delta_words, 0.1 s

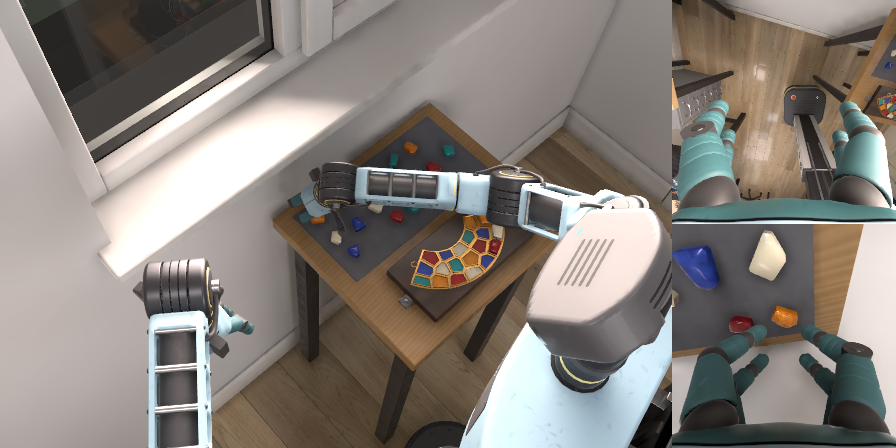R -20 1326 791, -20 91 35, -87 0 -49, 35, tips 19 -25 131, 19 26 131, -19 26 131, -19 -26 131. L -158 977 341, 0 100 0, 58 0 81, 112, tips 19 66 131, 19 -66 131, -19 -66 131, -19 66 131. Base. Camera 1366, 2 87 49, 100 -2 0

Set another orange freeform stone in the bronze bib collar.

R right 1 down 9 close 1i500500500r500500500 L right 0 B500500500
